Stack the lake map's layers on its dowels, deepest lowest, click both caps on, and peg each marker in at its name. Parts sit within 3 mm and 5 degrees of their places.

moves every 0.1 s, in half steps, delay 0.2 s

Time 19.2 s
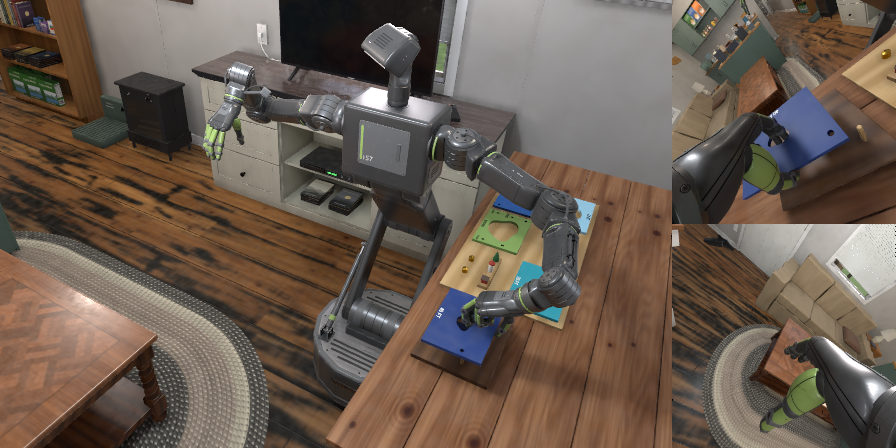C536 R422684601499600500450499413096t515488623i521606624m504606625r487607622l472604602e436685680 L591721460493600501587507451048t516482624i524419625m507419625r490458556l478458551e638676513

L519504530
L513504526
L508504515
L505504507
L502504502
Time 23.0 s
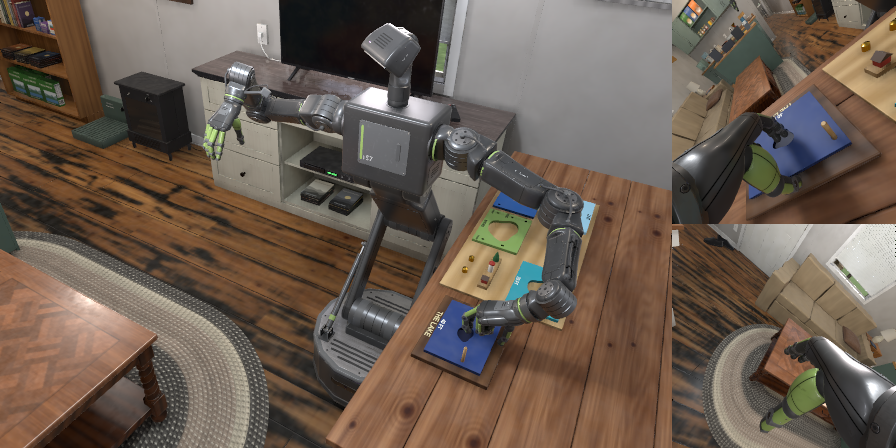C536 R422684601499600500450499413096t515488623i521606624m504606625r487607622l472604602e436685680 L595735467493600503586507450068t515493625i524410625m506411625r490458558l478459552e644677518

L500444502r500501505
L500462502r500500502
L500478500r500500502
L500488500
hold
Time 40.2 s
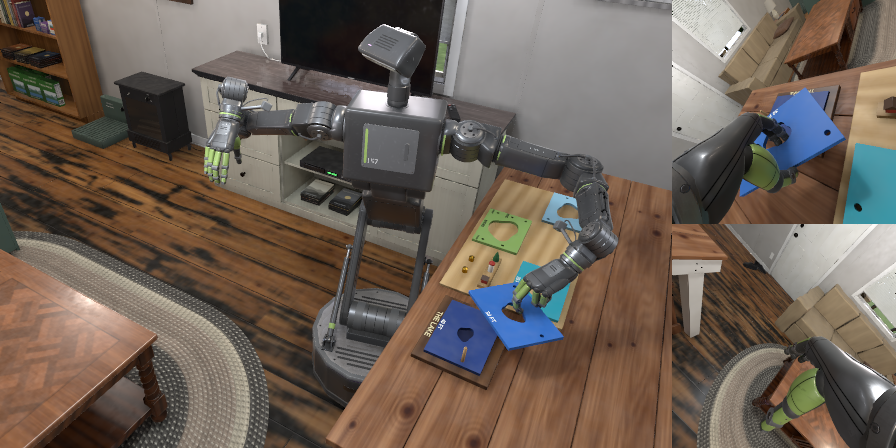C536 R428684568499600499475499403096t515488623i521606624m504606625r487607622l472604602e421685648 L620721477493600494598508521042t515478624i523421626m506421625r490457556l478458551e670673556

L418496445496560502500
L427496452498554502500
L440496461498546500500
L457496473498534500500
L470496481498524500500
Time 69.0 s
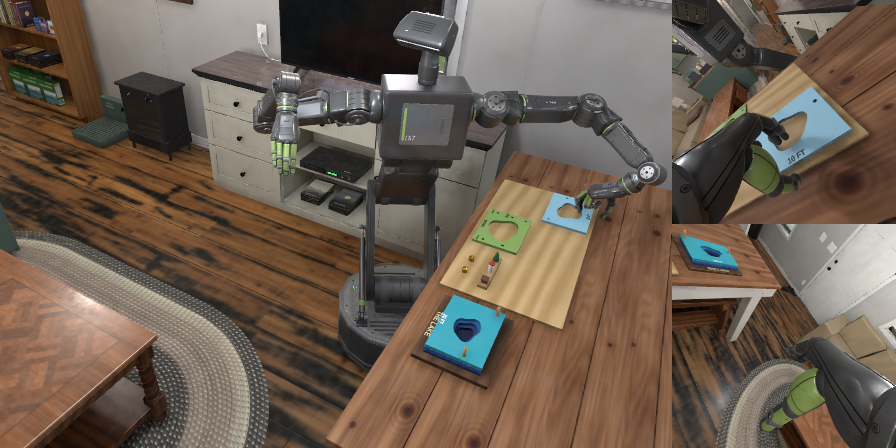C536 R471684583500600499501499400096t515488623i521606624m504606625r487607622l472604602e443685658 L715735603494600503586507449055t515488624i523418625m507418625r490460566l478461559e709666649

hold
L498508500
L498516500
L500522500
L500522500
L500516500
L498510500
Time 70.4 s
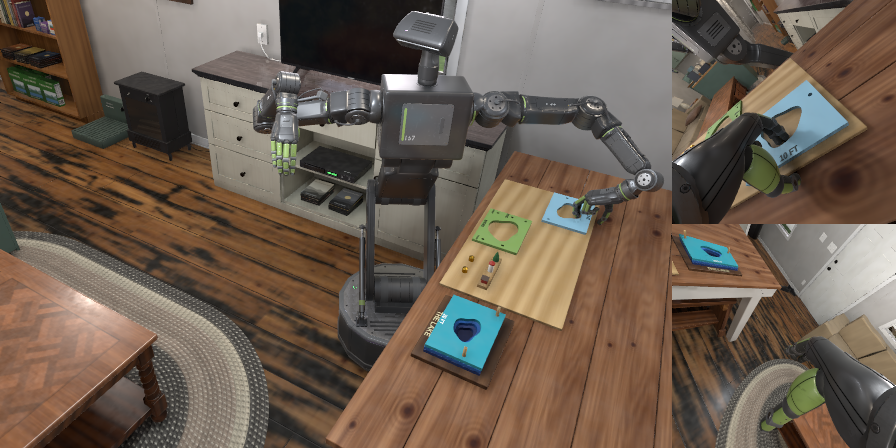C536 R471684583500600499501499400096t515488623i521606624m504606625r487607622l472604602e443685658 L715741603494600503586507449055t515488624i523418625m507418625r490460566l478461559e709668647

L511502493500500502500t500496500i501500500m500505500
L511502493502500504500t500496500i500499500m500505500
L511502493m500505500
L509500493502500502500i500502500m500502500
L506500497t501486497i499509499m499508498r500500498l501500499
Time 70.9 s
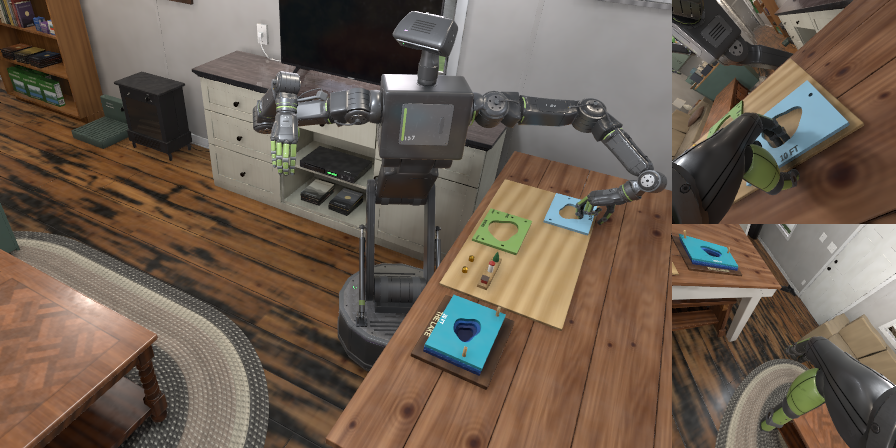C536 R471684584500600499501499400096t515488623i521606624m504606625r487607622l472604602e443685658 L716741602491600504586509449044t515481624i524422625m507422625r490460566l478461559e709669645

Lt502472492i499516497m499514495r500500497l501500497
Lt504464486i498520495m499519493r500500497
Lt499509502i501500501m500499501r500500502l500500501
Lt499512503i501499501m500498502r500500502
Lt499513503
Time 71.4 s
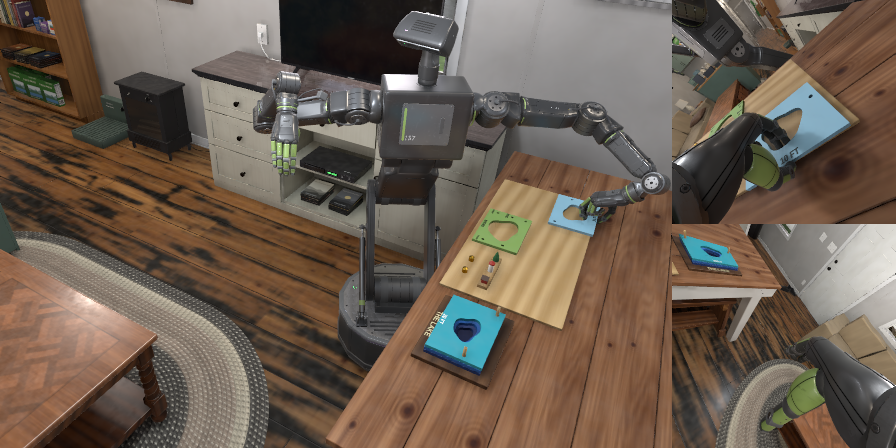C536 R471684583500600499501499400096t515488623i521606624m504606625r487607622l472604602e443685658 L718741601490599505586511449025t516469622i523429624m506429624r490460563l479461557e709671644

Lt499507501r500500501l500500501
Lt500493500i500504500m500505500
Li500505500
hold
Li500499500m500505500
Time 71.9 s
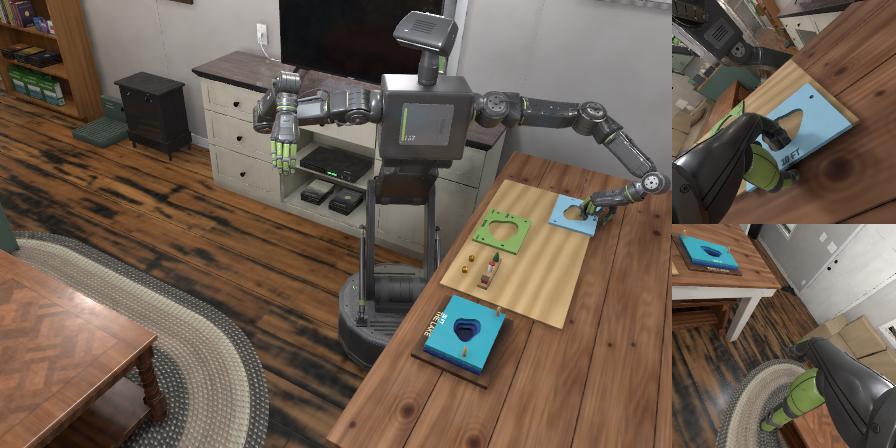C536 R471684583500600499501499400096t515488623i521606624m504606625r487607622l472604602e443685658 L718741601490599505586511449037t515480625i524429625m506428625r490460566l479461559e709671644

L500502498t500495499i499502500m500502500
Lt501488497i499505499m500504498r500499498l500500498
Lt501482495i499509498m500507497r500500497l501500497
Lt502482495i499509498m500509497
L500496498i499510497r500500497l501499497
L500490498t501483495r500500497
L500474498r500500497l500500498
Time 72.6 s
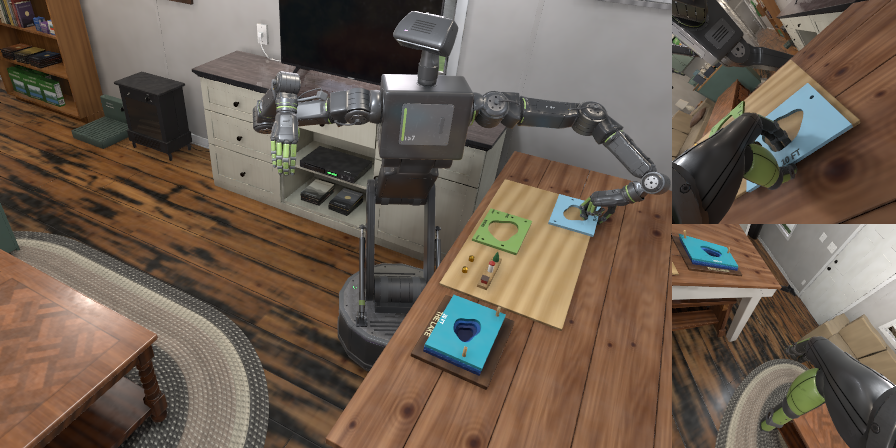C536 R471684583500600499501499400096t515488623i521606624m504606625r487607622l472604602e443685658 L717741602490599505586511449026t515473624i524431626m507432625r490460563l479461557e709671644

L500458500i499509498r500500497l500500498
L498446500
L496436500t502483495m499509497r500499497l500499498
L498442500
L500464500502500500500
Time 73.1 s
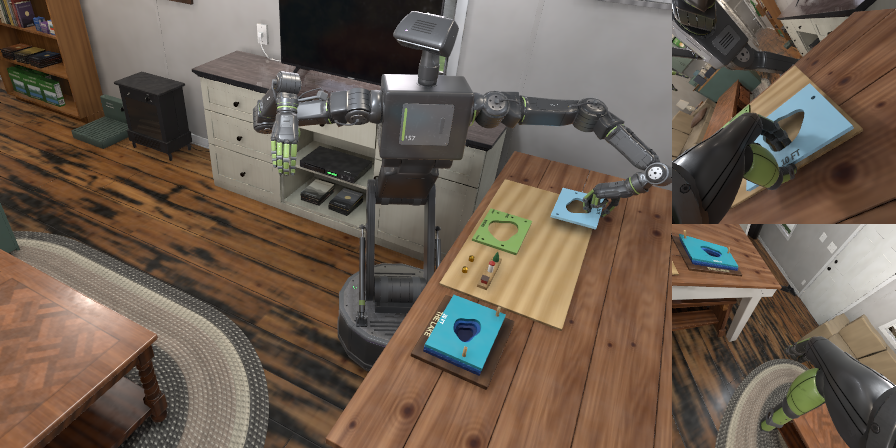C536 R471683583499600499501499400096t515488623i521606624m504606625r487607622l472604602e443685658 L718732601491599504586510449026t515473624i524432625m507432625r491460559l479460553e709668646

L498480500r499499499l500499499
L498484498
Re498500500 L500482498e500490500
L500482498r500499499e498486498
Re500498502 L498484498e500484498
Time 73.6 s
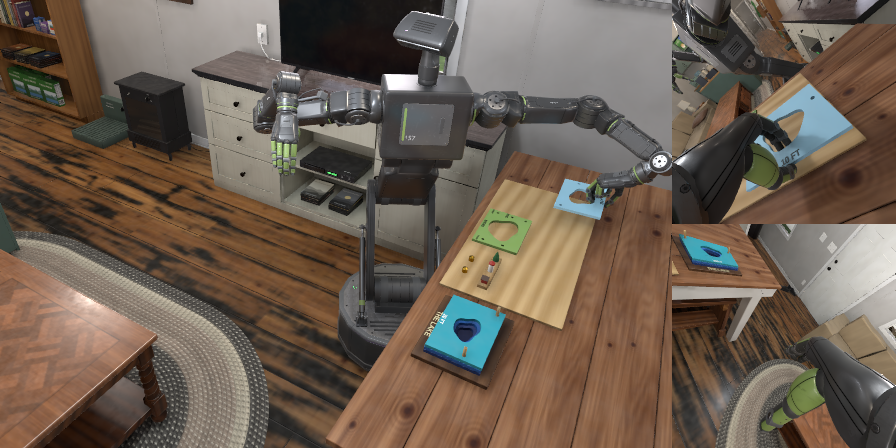C536 R471683583499600499501499400096t515488623i521606624m504606625r487607622l472604602e443685658 L718724601491599505586510449026t515473624i524432625m506432625r490459557l478459552e709667647

L498486498e498488498
L498492500e500496496
L498492498e498494500
Le500498498
hold
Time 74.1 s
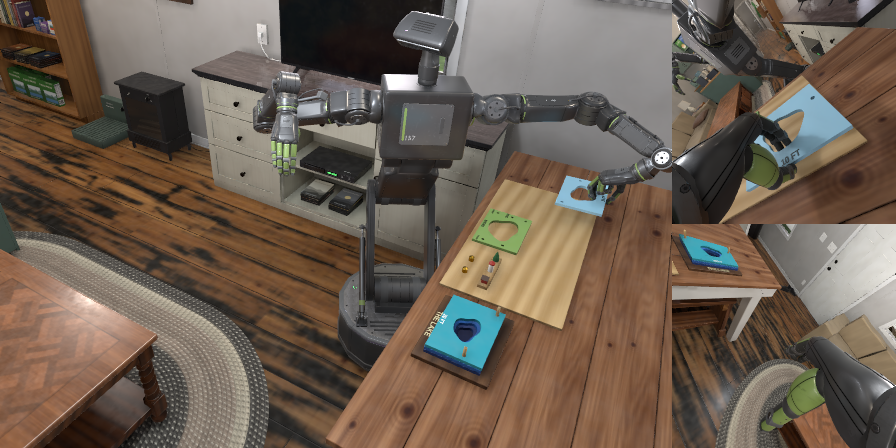C536 R471684583499600499501499400096t515488623i521606624m504606625r487607622l472604602e443685659 L718721601491599505586511450026t515473624i524432625m506432625r490458556l478458551e709664647

hold
hold
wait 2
L498496502
hold
hold
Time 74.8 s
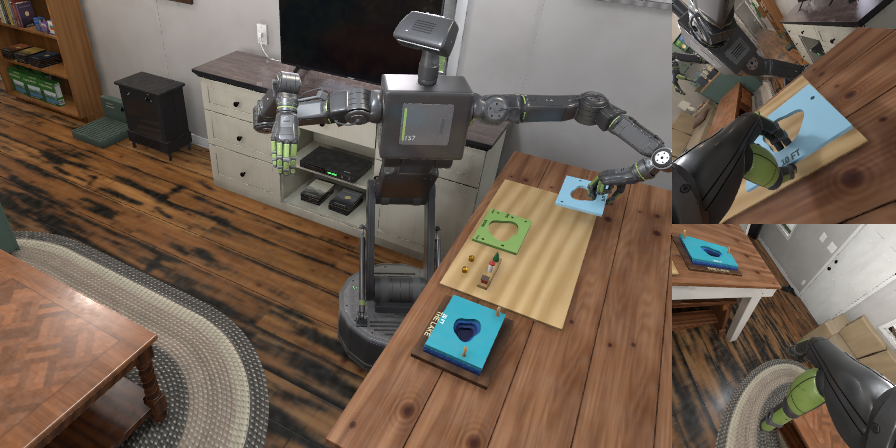C536 R471683583499600499501499400096t515488623i521606624m504606625r487607622l472604602e443685659 L718721601491599505586511450026t515473624i524432625m506432625r490458556l478458551e709663647

hold
B500499501
B500495504
B501489509
B501484514
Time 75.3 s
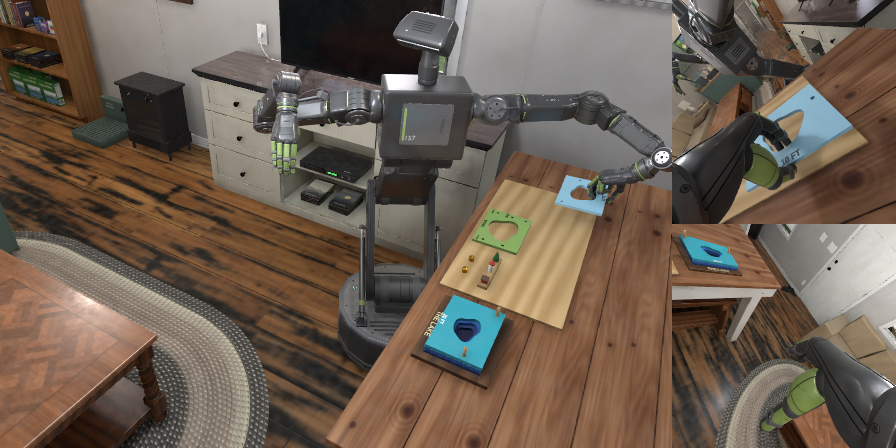C536 R471683583499600499501499400096t515488623i521606624m504606625r487607622l472604602e443685659 L718721602490599505586511450026t515473624i524432625m506432625r490458556l478458551e709663647

B502479518
B502474522
B503469526
B503465530
B504460534
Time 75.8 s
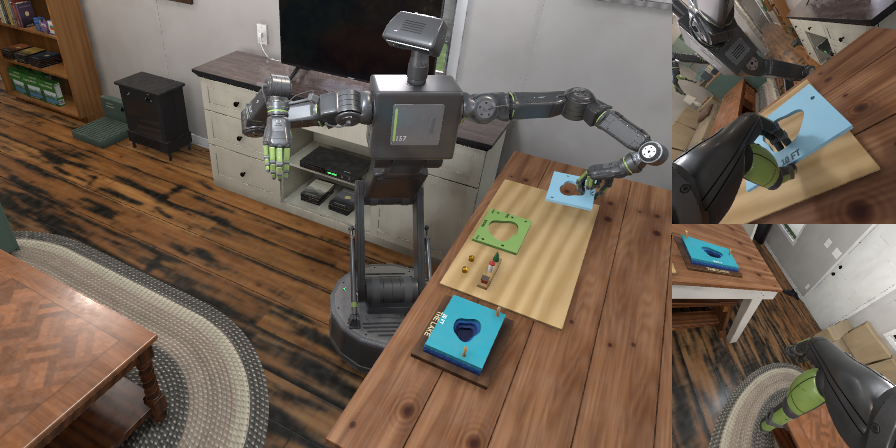C536 R465683576500600499507499400096t515488623i521606624m504606625r487607622l472604602e434685650 L710721610490599504589511455026t515473624i524432625m506432625r490458556l478458551e700662654

B504456538
B505452542
B506449545
B506445547
B506442550
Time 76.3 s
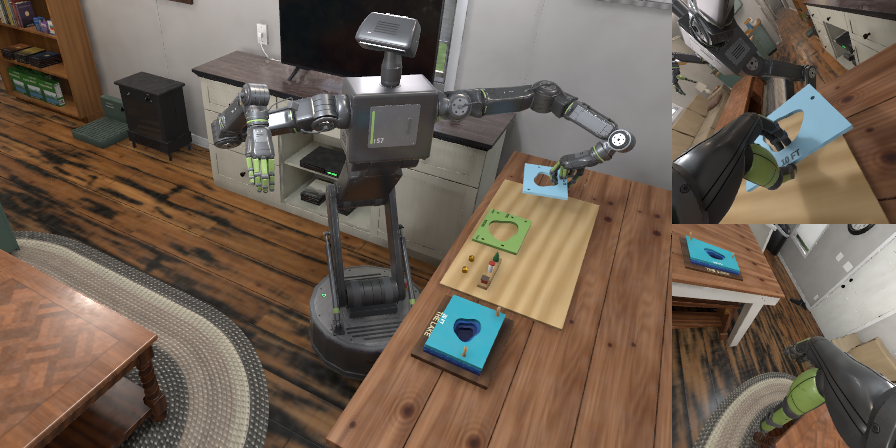C536 R455683558500600499521499402096t515488623i521606624m504606625r487607622l472604602e414685629 L692721627490599503594511468026t515473624i524432625m506432625r490458556l478458551e677662668

B507438553
B508436555
Lm500510496r500499499l500500499 B508434557
L500498498502500500500 B508431559
L498498496 B508431560
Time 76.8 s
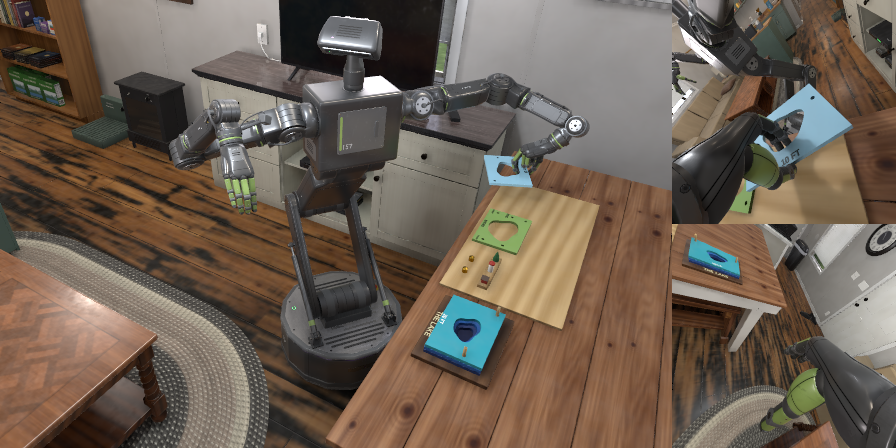C536 R444683531500600499540499408096t515488623i521606624m504606625r487607622l472604602e391685593 L664721645489599501599511487026t515473624i524432625m506432625r490458556l478458551e642662682

B508430560
B509429561
B509428562
B509428562
B509429562
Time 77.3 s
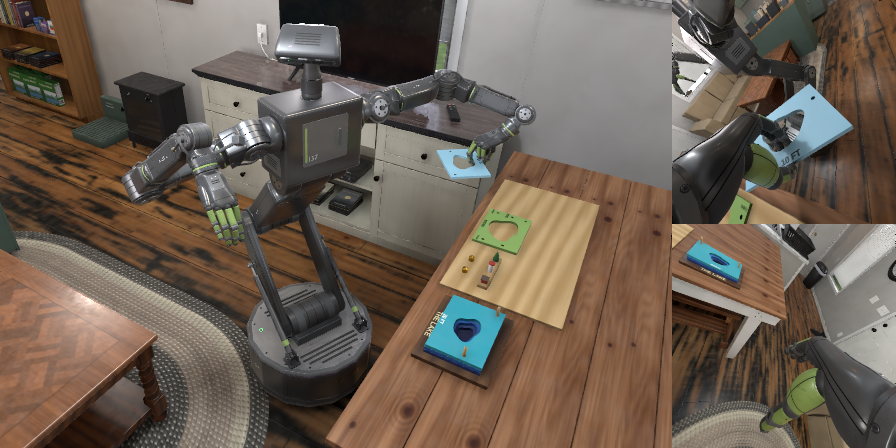C536 R439683501500600499558499419096t515488623i521606624m504606625r487607622l472604602e373685546 L631721657489599499599511508026t515473624i524432625m507432625r490457556l478458551e597663689

B508428562
B508429561
B507431558
L488496501 B508434557
L498506500 B508437555
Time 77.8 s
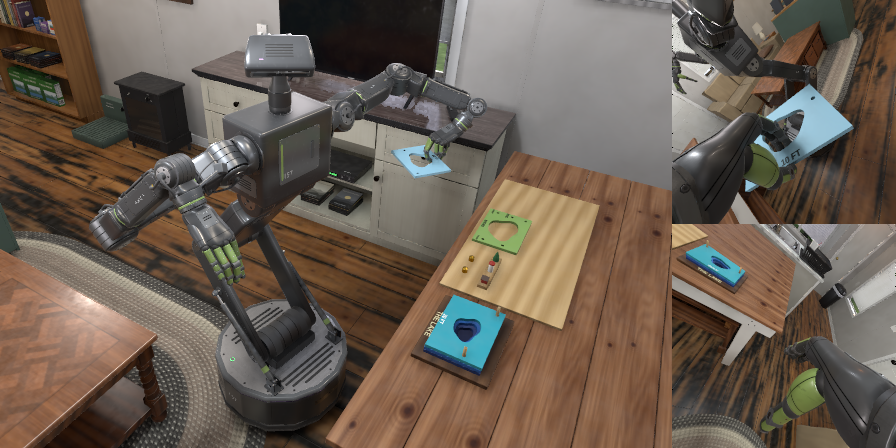C536 R441683463501600499577499436096t515488623i521606624m504606625r487607622l472604602e366689498 L587720663490599496594511533026t515473624i524432625m507432625r490457556l478458551e549657688

B509439553
B508442550
B506445548
B505445549
L476502521498502498500 B504451542
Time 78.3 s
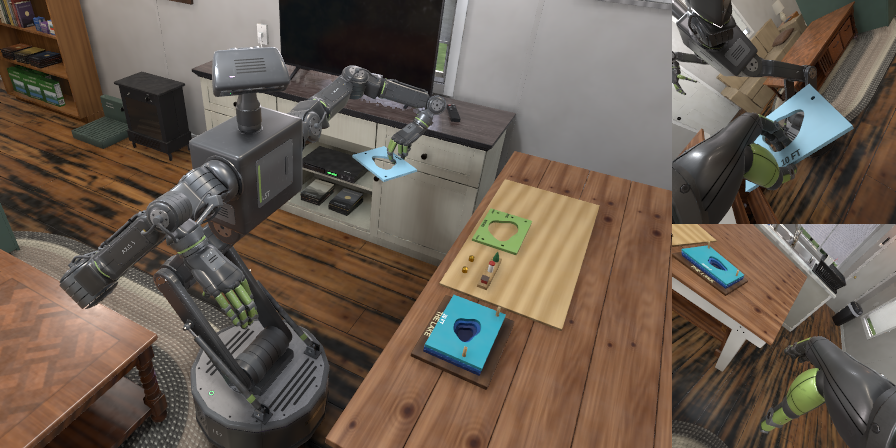C536 R453684432500600500588500452096t515488623i521606624m504606625r487607622l472604602e369688453 L556720657490599495585511551026t515473624i524432625m507432625r490457556l478458551e511657676

L482506516 B503455538
B503461534
B504465530
L492504495 B504469526
B503473523
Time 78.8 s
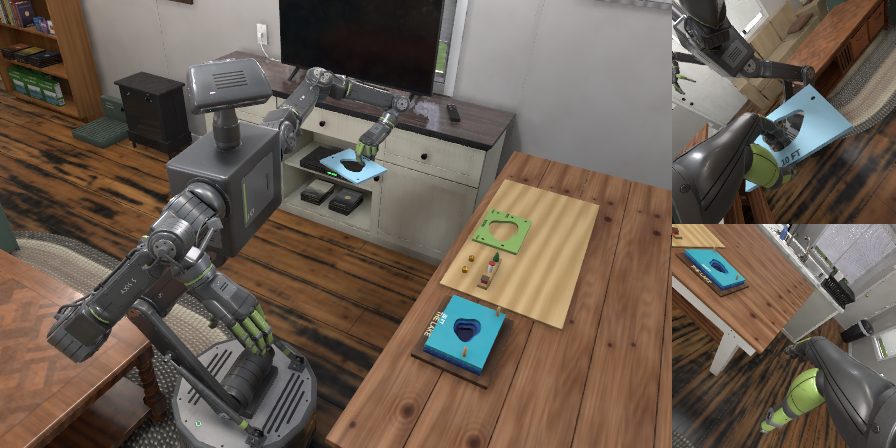C536 R461683415501600499594499466096t515488623i521606624m504606625r487607622l472604602e378689419 L528720653492599493577511563026t515473624i524432625m507432625r490457556l478458551e481655662

B502478519
B501483514
B501489510
B501494506
hold
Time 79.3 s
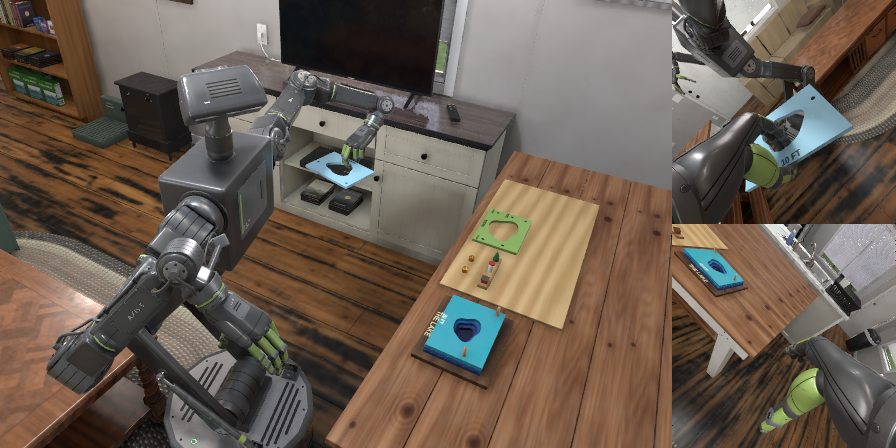C536 R467684406500600499596499473096t515488623i521606624m504606625r487607622l472604602e385689402 L517720648492599493572511569026t515473624i524432625m507432625r490457556l478458551e468655653

hold
hold
L486502496
hold
hold
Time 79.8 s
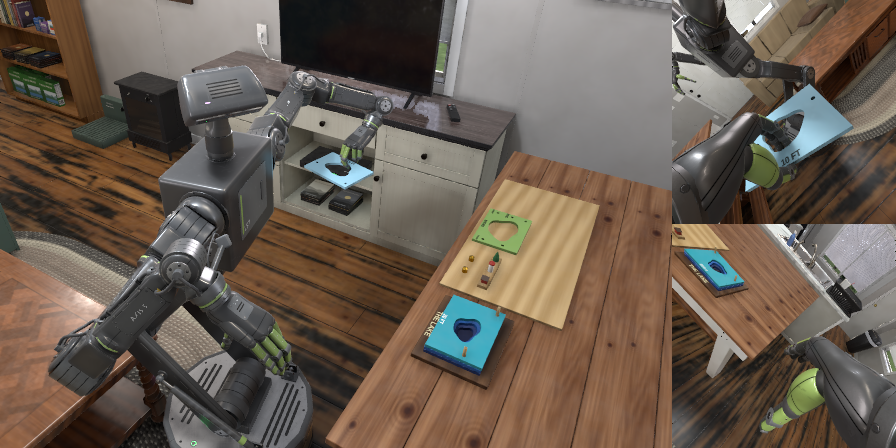C536 R468683406500600499597499474096t515488623i521606624m504606625r487607622l472604602e386689400 L517721648492599493571511569026t515473624i524432625m507432625r490457556l478458551e467655652

hold
hold
R494502499500500500500 L493502487500498500500
L499502472500494500500
R496502500 L505502454500488500500
L510500441498482500500
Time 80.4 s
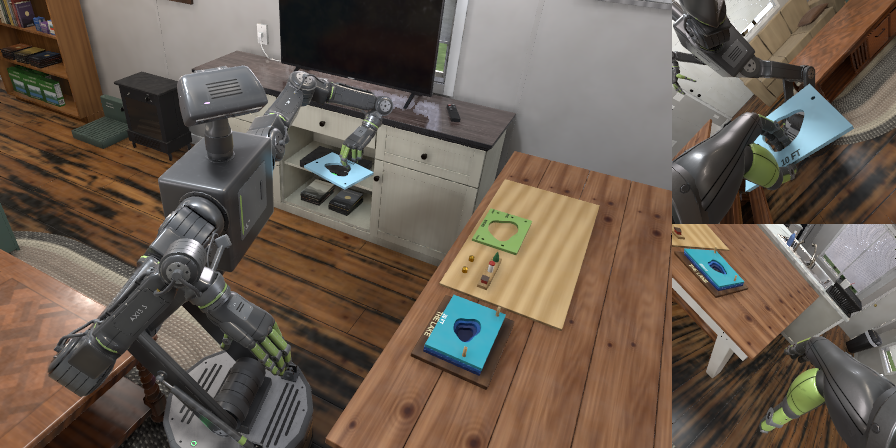C536 R468684405500600499596499474096t515488623i521606624m504606625r487607622l472604602e386689401 L517721647492599493571511570026t515473624i524432625m507432625r490457556l478458551e467655652

L518500424498476500500
L524502408498472498500
L528502394498466498500
L532500387498462500500
L535500381498462500500
